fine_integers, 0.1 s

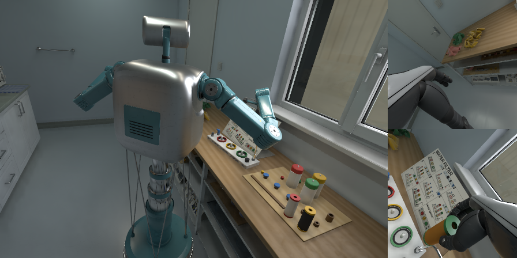R 386 -444 286, -1 -1 -100, 97 -25 -1, 34, tips 16 21 124, 24 70 125, 7 70 125. L 329 482 281, 0 0 -100, -100 0 0, 96, tips 15 12 123, 21 -106 124, 4 -106 125. Base. Camera -800 -471 741, 85 31 -43, 38 -92 8
38645,-44450,28629,-24810,-19258,169,3395,1553,2104,12442,2434,7011,12515,670,6986,12495,32906,48207,28122,22215,-22213,-17,9600,1514,1196,12310,2121,-10564,12425,411,-10618,12530,0,0,0

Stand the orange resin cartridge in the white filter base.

39600,-40860,25029,-24777,-19276,82,1923,1708,3702,12125,2321,6214,12324,650,6317,12298,32895,48232,28146,22208,-22215,-4,9600,1514,1196,12310,2121,-10564,12425,411,-10618,12530,-7,-10,0
